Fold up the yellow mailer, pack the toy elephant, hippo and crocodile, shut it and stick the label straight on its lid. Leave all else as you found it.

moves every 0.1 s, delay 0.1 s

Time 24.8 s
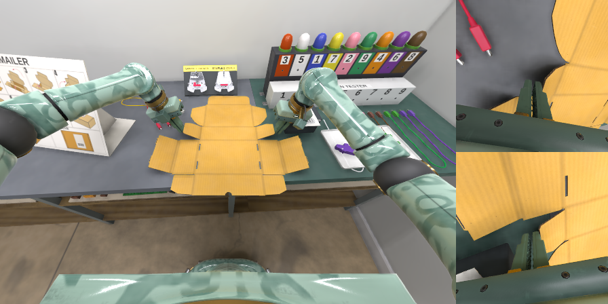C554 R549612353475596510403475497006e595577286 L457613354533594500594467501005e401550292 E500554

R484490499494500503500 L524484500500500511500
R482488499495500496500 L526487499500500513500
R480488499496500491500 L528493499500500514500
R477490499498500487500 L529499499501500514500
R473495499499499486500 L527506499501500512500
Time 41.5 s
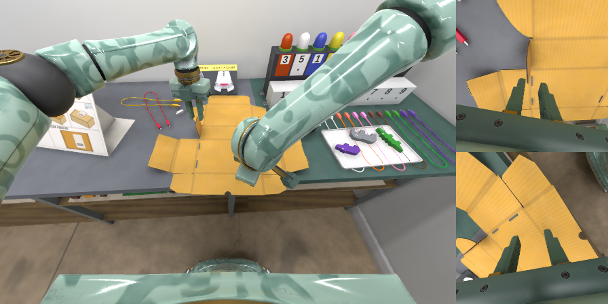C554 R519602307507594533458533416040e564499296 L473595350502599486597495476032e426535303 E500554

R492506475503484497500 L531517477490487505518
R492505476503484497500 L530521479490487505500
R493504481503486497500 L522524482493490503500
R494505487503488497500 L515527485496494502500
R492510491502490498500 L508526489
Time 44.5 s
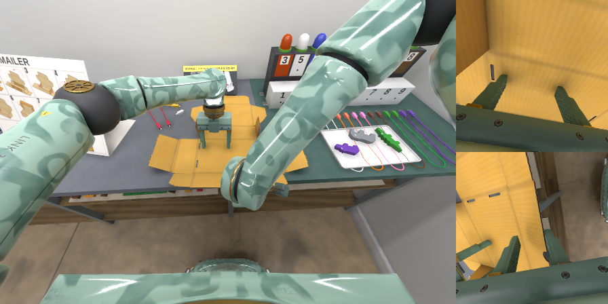C554 R510609301500590544500544410041e552506299 L489617337500596471600500501080e439547304 E500554

R500487522500500508500
R500488523498500514500
R501492520497500515500
R501496517497499513500
R500498516498499511500
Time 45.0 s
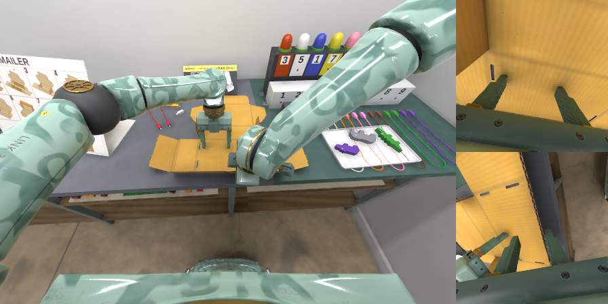C554 R510603311486590541493540409040e570505299 L489617336500596470600500501080e439547304 E500554

R500499517498500510500
R499503521499500509500
R499508524500500508500
R500514523
R500518519e506522505
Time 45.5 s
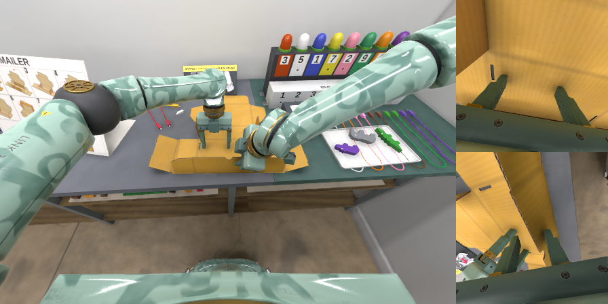C554 R510604320469588537488535407040e585513299 L489617336500596471600500501080e439547304 E500554

R500518513e507526505
R500517509
R500517507
R500517505
hold
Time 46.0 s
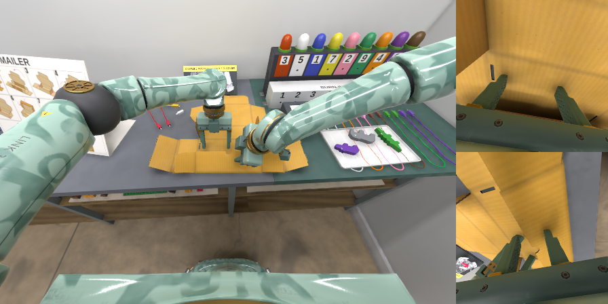C554 R510609326468587537487535407039e587521301 L489617337500596471600500501080e439547304 E500554

hold
R500510501
R500509501
R500509501500500500500
hold
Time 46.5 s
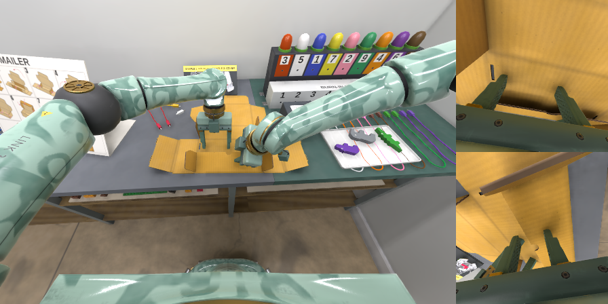C554 R510611327468587537487535407039e587523301 L489617337500596471600500500080e439547304 E500554

hold
hold
hold
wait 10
R500507501
R500500498
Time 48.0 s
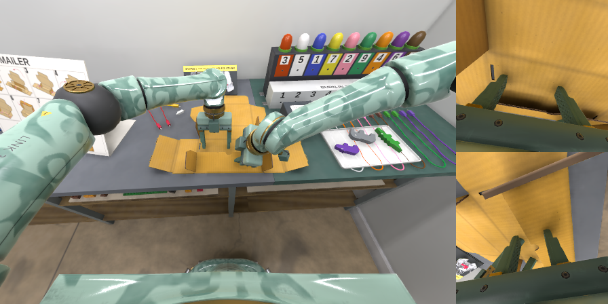C554 R510611327468587537487535407039e587523301 L489617337500596471600500500080e439547304 E500554

R500491495500500499500
R500483488498500496500
R500479481497499492500
R499483475495499488500
R499488472494499486500
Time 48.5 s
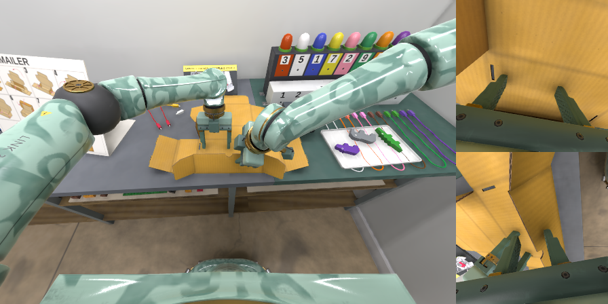C554 R510603320475591534491533406040e584515300 L489617336500595470600500500080e439547304 E500554

R502487475493499486500
R507484480493499486500
R512482486494499489500
R515483491495499492500
R510489495496500495500
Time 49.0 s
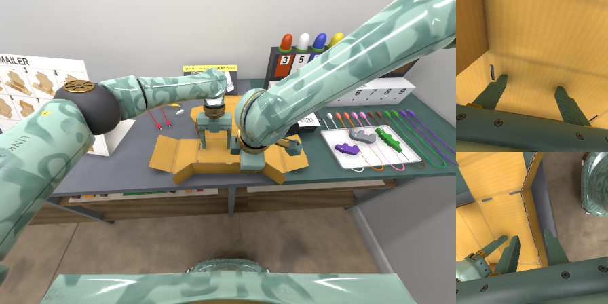C554 R514595309495597523499523403040e573500296 L489617336500595470600500500080e439547304 E500554

hold
R500500501
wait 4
R500501500
hold
hold
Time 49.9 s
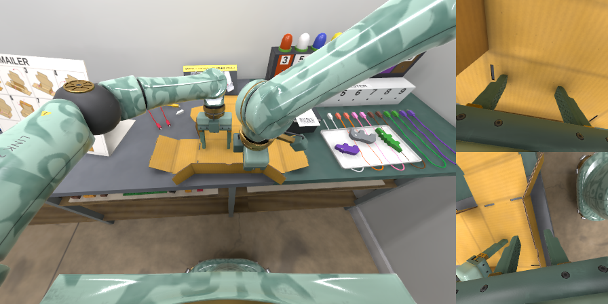C554 R516593309499598521499521402040e574497294 L489617336500595470600500500080e439547304 E500554

hold
R506501494499500500520
R513502488497499500500
R520503481495499500500
R526505475494500499500
